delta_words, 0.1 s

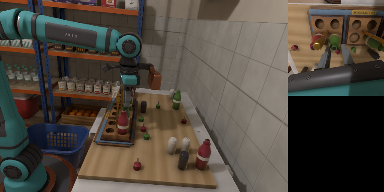R -40 317 663, 0 100 0, -24 0 97, 30. Camera 472, 4 39 92, 100 -9 0

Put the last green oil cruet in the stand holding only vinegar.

R right 32 up 30 away 31 ccw 7
